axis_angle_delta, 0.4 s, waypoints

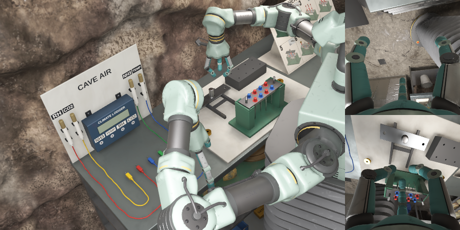R 528 -273 193, -1 0 -100, -60 -80 1, 33, tips 0 -25 147, 21 12 147, -21 12 147. L 324 300 346, 0 0 -100, 0 -100 0, 142, tips 0 82 147, 71 -41 147, -71 -41 147. Base. Camera -70 863 1159, 45 -59 -67, -86 -50 -14

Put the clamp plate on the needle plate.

right position: 5.5 -1.6 -6.0; rotation: -0.05 -0.04 -1.00 11.8; gripper: 3.3; thumb: 0.0 0.0 0.0; index: 0.0 0.0 0.0; middle: 0.0 0.0 0.0
left position: 0.0 0.0 0.0
base: 0.0 0.0 0.0
